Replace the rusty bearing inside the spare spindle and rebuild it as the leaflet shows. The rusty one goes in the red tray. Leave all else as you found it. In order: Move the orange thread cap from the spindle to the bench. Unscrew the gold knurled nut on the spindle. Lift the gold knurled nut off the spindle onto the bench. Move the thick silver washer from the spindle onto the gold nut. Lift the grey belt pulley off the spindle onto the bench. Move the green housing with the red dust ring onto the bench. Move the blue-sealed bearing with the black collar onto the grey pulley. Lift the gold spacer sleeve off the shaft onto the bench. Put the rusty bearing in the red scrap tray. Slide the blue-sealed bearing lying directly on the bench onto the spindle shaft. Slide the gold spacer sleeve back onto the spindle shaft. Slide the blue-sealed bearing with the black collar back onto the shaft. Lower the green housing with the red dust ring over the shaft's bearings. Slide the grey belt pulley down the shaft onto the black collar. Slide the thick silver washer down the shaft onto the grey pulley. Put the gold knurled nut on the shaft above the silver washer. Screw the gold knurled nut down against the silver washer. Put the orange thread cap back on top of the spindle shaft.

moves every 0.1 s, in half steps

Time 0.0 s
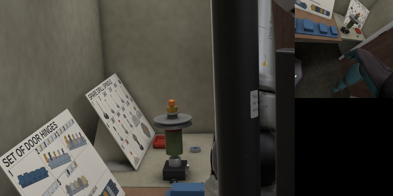C512 R602590498500600500439500579096t515488623i521606624m504606625r487607622l472604602e551489466

hold
R499500499
Ri501500500r500489501l500498501
Ri502500500m501500500r500458494l502476507
Rm502500500r502437467l506446496
Rm502500500r503451448l507440468
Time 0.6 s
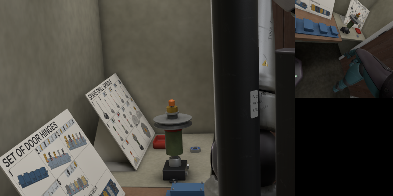C512 R602590498500600500439500579096t515488623i523605624m505606625r488560612l474574609e551489466

Ri501500500l505464455
Rl501490466
Rl500501485
Rr500500498l500501496
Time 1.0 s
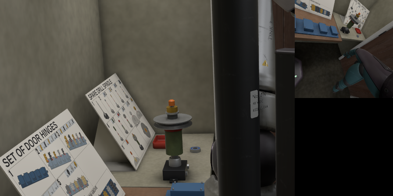C512 R602590498500600500439500579096t515488623i524605624m506606625r490539570l478538562e551489466

R499498501r500501496l500501497
R497498509504500498500r500501496
R493498521508500497500r500500498
R487498537513502495500r500500499
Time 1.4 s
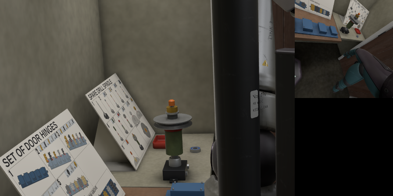C512 R601590499500600502439499579096t515488623i524605624m506606625r490540566l478539559e550489466

R477496556517502494500
R469494573524504492500
R461490587528506491500
R453486596532508489500
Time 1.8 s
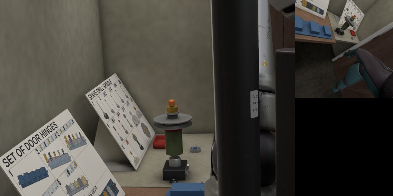C512 R597589511505599513440492580096t515488623i524605624m506606625r490540566l478539559e547488464

R440482603534510491500
R430478605535514492500
R420474604535518495500e472482454
R414470595534522496500
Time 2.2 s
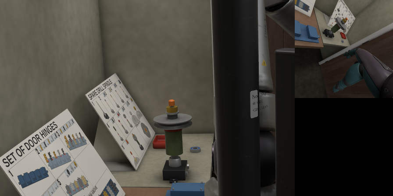C512 R587586529511594531445480581096t515488623i524605624m506606625r490540566l478539559e542485459

R418468582530528495500
R432468565522532491500
R456466543514536486500
R485464522505540480500
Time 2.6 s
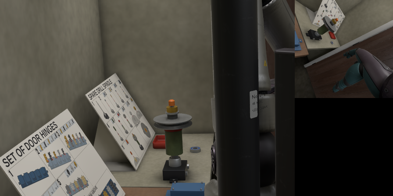C512 R576580542521589541458470586096t515488623i524605624m506606625r490540566l478539559e538482449

R507462504498542476500
R513462495494540475500
R498462496488532475500
R468464502481520476500
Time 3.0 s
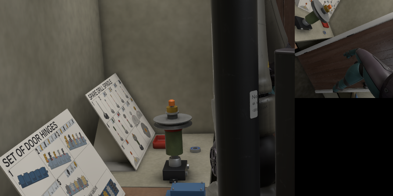C512 R578574542541585532475477594096t515488623i524605624m506606625r490540566l478539559e536480438

R431468511476506482500
R397472515471494486500
R367480509466482495500
R342486498462470502500
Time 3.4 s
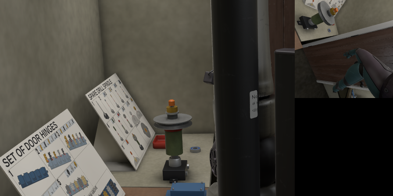C512 R564569544549585520474493596096t515488623i524605624m506606625r490540566l478539559e537480433

R320490483459458508500
R305488466459450511500
R297486449459442516500
R295480434462436519500
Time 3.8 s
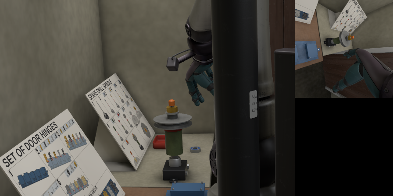C512 R533568539542590511450513586096t515488623i524605624m506606625r490540566l478539559e537480432

R299472421464430523500
R306466411468428525500
R315458404471428525500
R331454399475430526500
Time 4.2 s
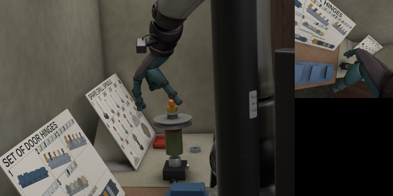C512 R499563525527596507419518556096t515488623i524605624m506606625r490540566l478539559e538480430

R351452399479432527500
R372452402482438527500
R393454409485444524500
R413456420489452523500
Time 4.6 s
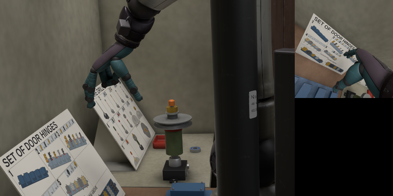C512 R475556509511599503403510520096t515488623i524605624m506606625r490540566l478539559e538480430

R433462434491460519500
R452470449493470516500
R470480465496480510500
R484490482
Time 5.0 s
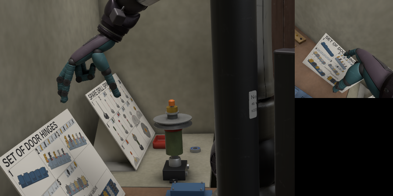C512 R465550499501600500400501500096t515488623i524605624m506606625r490540566l478539559e538480429

R494494492
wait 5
R504498501
hold
hold
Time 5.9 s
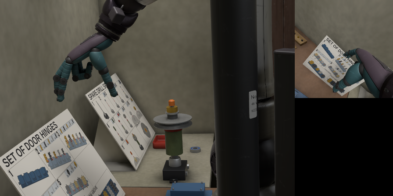C512 R464549498500600500400500499096t515488623i524605624m506606625r490540566l478539559e538480429

hold
R504500498
B501496500
B503488500
B506480500
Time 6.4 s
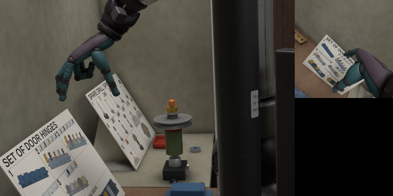C512 R466549500501600500400501498096t515488623i524605624m506606625r490540566l478539559e540480431

B508472500
B510465500
B512458501
B513452501
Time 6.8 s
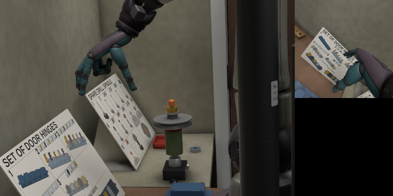C512 R475550513500600500400500498096t515488623i524605624m506606625r490540566l478539559e548480443

B515446501
B516441500
B518437500
B518434500
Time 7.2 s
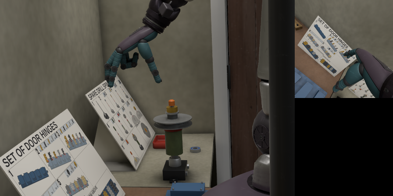C512 R491550534500600500400500498096t515488623i524605624m506606625r490540566l478539559e563480463

B519432501
B520430501
B520429501
B520430501
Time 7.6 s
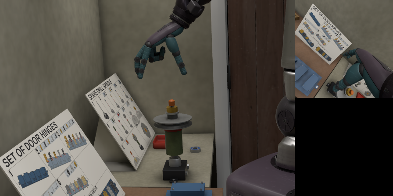C512 R509550559500600500400500498096t515488623i524605624m506606625r490540566l478539559e581480487

B519431500
B518433500
B518436501
R501498499 B517441501
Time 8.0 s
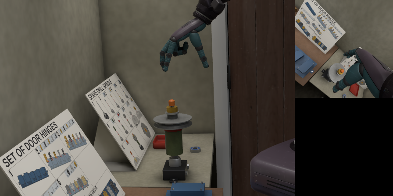C512 R526550582500600500400500498096t515488623i524605624m506606625r490540566l478539559e598480511

B515445500
B513450500
B512456501
B511464501
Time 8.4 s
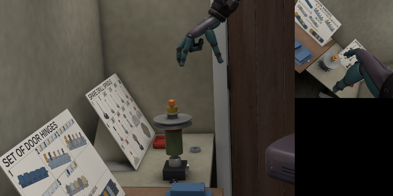C512 R538549599500600500400500498096t515488623i524605624m506606625r490540566l478539559e612480529

B509471500
B506478500
B503486500
B501494500
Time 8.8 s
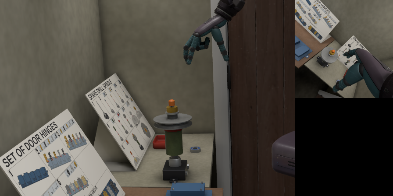C512 R543549606500600500400500498096t515488623i524605624m506606625r490540566l478539559e618480537

hold
hold
hold
hold
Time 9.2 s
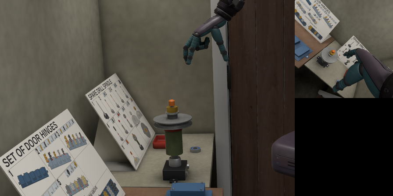C512 R543549606500600500400500498096t515488623i524605624m506606625r490540566l478539559e618480538

R482504499t500504501i500494501m500495500
R456510494500502500500t500512501i500485501m500488500
R421520490t500512501i500486501m500488500
R398526488500504500500t500513500i500489500m500488500
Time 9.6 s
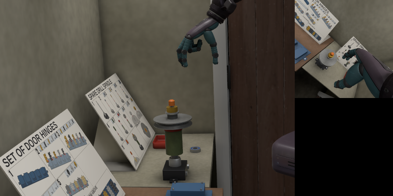C512 R535552605501600500400501499077t515500624i524590626m506594625r490540566l478539559e616480540

R399528490t500512500i500489500m500488500
R416522492500504503500t500513500i500490500m500488500
R449512493t500513500i500489500m500488500
Rt500511500i500488500m500488500
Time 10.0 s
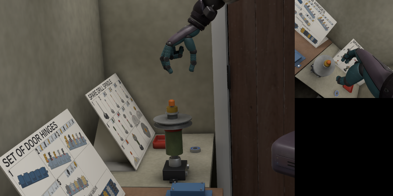C512 R521555604500600500400500500047t515516624i524577626m506579625r490540566l478539559e610481547

R494500497t500510500i500494500m500489500
Rt500502500i500495500m500495500
Rt500503500m500497500
Rt500503499i500496499m500498499
R497500492t500503500i500499500m500499500
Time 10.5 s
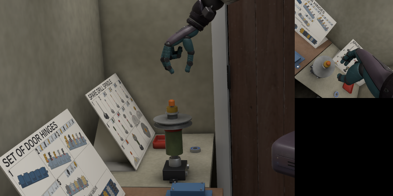C512 R521555603500600500400500501032t515523624i524569625m506570625r490540566l478539559e610481548

R485500478500498500500t501510498i499494499m500494499r500500499l501500499
R474518464500496500500t500499500i500501500m501500500r500501500l501500500
R464550454t500498500m500501500
R465584458500496500500t499496501l500500501
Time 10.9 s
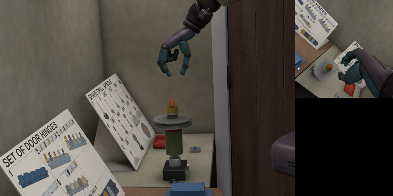C512 R517558599500600500400500499028t515525624i523568625m507568625r490540566l479539559e609481548

R474606469
R487606482
R498592493
R503562497r500499500
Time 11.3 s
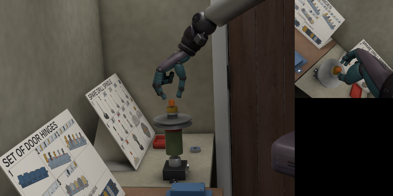C512 R513575595500600500400500498030t515524624i524569625m506569625r490541566l479539560e604482554

R504534498
hold
hold
hold
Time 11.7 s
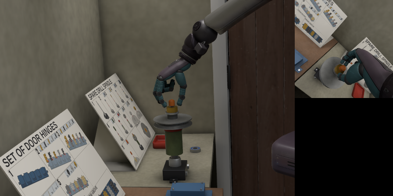C512 R513580595500600500400500498030t515524624i524569625m506569625r490540566l479539560e603483555

hold
R504496498t500512500i500488500m500489500
Rt501508498i500497499m500497499r500500499l500500499
Rt500503500i500497500m500497500r500501500l500499500
Ri500495500m500496500l501500500
